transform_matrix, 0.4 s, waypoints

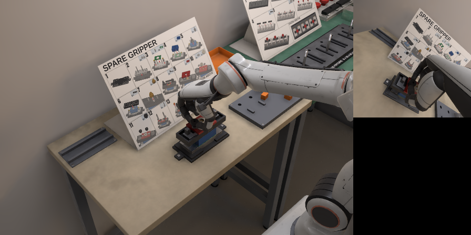R 505 87 94, 1 0 -100, 100 2 1, 8, tips 24 45 155, 25 86 157, 9 63 99, -14 59 88, -30 58 79. Base. Camera -169 690 942, 58 -46 -67, -65 -76 -4
matrix: -0.022 1.000 0.009 0.505 1.000 0.022 -0.001 0.087 -0.002 0.009 -1.000 0.094; gripper: 0.008; thumb: 0.024 0.045 0.155; index: 0.025 0.086 0.157; middle: 0.009 0.063 0.099; ring: -0.014 0.059 0.088; little: -0.030 0.058 0.079
base: 0.000 0.000 0.000

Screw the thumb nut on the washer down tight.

matrix: -0.030 0.999 0.017 0.504 1.000 0.030 -0.006 0.087 -0.007 0.017 -1.000 0.094; gripper: 0.014; thumb: 0.012 0.042 0.154; index: 0.037 0.088 0.157; middle: 0.009 0.063 0.097; ring: -0.014 0.059 0.087
